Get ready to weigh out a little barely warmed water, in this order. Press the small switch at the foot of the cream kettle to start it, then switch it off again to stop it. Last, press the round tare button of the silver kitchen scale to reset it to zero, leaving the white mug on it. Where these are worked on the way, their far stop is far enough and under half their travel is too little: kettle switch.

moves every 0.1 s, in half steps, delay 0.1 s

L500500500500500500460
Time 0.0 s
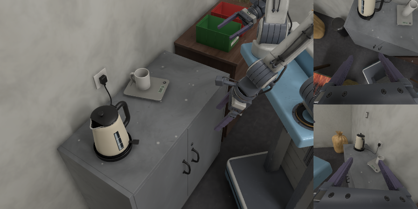C546 R563694543414532460455489589080e613602552 L537695418461591517522491597080e615587415

L486510505501502501460
L462526515504506502460
L437546522506508503460
L419562530506510503469
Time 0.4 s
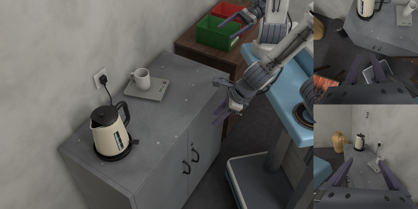C546 R563694543414532460455489589080e613602552 L532698419461590520524489596001e607588414

L411570533507510505500
L406576534505512506500
L405578535507510507500
L403582536505510509500
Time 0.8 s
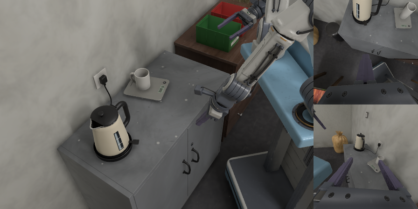C546 R563694543414532460455489589080e613602552 L518710425460588525530487594000e585594412

L402586538505510512500
L398590539506510513500
L397594542506510516500
L396598543505510520500
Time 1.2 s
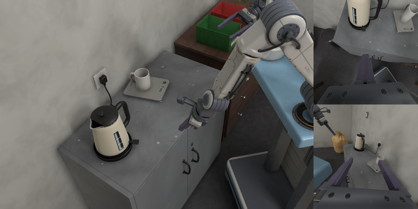C546 R563694543414532460455489589080e613602552 L502725431457585530536485592000e564606413

L397602545503508524500
L400604545503506527500
L402606546503506530500
L404608546501504531500
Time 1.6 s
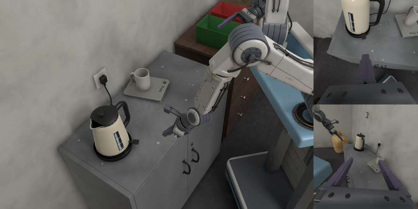C546 R563694543414532460455489589080e613602552 L486742439448578534542488590000e548624416

L409606545500502533500
L414602545498502534500
L429586538497500530500
L449564527497500524500
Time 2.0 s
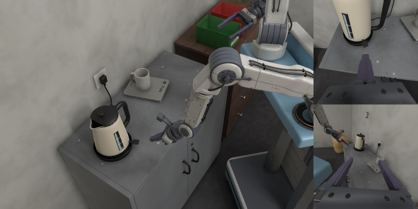C546 R563694543414532460455489589080e613602552 L472758446436569535545496589000e538645422

L469538517
L484518509500500508500
L491508505
hold
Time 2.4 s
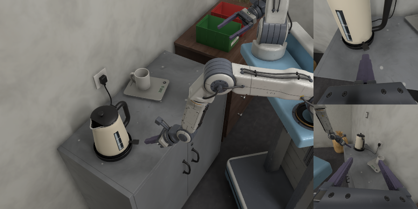C546 R563694543414532460455489589080e613602552 L468763448432565534545500589000e536653424

hold
hold
hold
L475504514
L452510530
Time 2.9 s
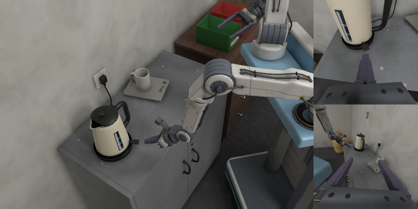C546 R563694543414532460455489589080e613602552 L467764449432564534545500589000e536654424

L434520541
L436528539
L453532526
L474534513
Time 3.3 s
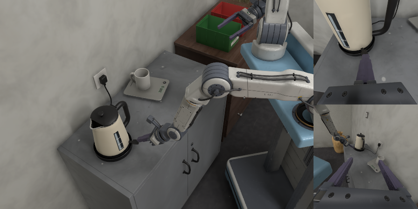C546 R563694543414532460455489589080e613602552 L457768454432565534545500589000e535662427

L488530505
L496524501
L500516500
L503502500
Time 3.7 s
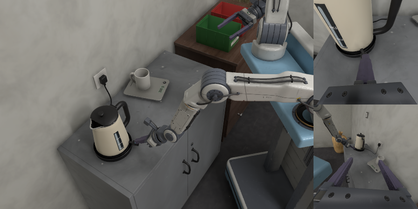C546 R563694543414532460455489589080e613602552 L456772455432564534545500589000e535666428

L511492498
L523486498
L534492496499500501500
L540508493
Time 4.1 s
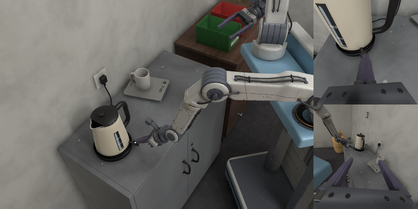C546 R563694543414532460455489589080e613602552 L458771455432564534545500589000e535665428

L530530489
L513542485
L502538487
hold
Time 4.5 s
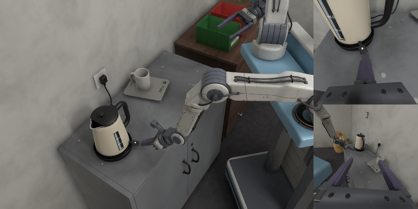C546 R562694543414532460455489589080e613602552 L462776453431564534545501589000e534667427

hold
hold
hold
hold
L488508505
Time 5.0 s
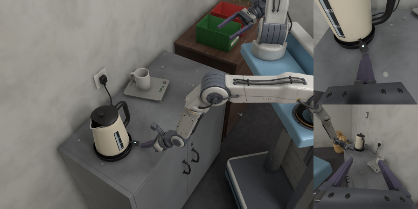C546 R563694543414532460455489589080e613602552 L462777453431564534545501589000e534668427

L477514510501500499500
L475514512
L481508509
L493500507
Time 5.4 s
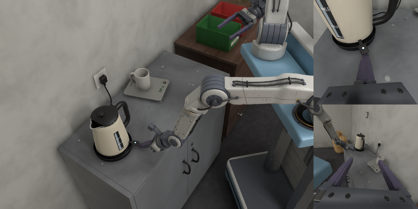C546 R563694543414532460455489589080e613602552 L459779454432565534545500589000e534672427

L498490504
L503484500
L503480500
L503480500
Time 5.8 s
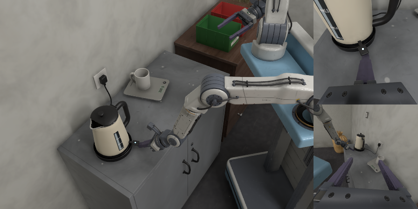C546 R563694543414532460455489589080e613602552 L459777454432565534545500589000e534670428

L506484500
L517488498
L529488496
L526492496
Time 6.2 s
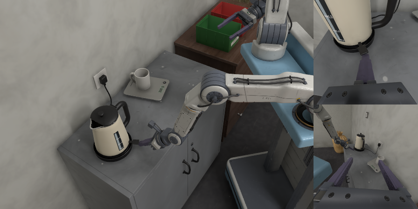C546 R563694543414532460455489589080e613602552 L461775454432564534545500589000e534667428

hold
hold
L503500500
hold
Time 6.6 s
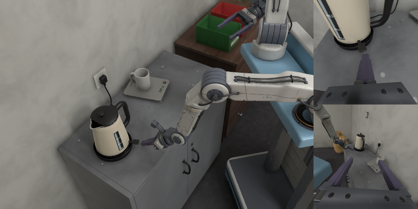C546 R563694543414532460455489589080e613602552 L463774454432564534545500589000e535665428

hold
R483518508499502496460 L514480498500500497540
R464540517499506490460 L527458497500500497540
R439566525499510484460 L544434495500500494540
R424584529500514479460 L554420494499500493540
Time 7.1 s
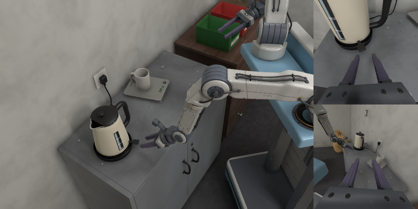C546 R558699546414535462457492590034e610604556 L466769453433565534545499589050e535659428

R414596527501516475500 L558414493499500490530
R411602527500516473500 L558418493498500491500
R411604524500518470500 L548432494499502493500
R410604523500520470500 L538450495
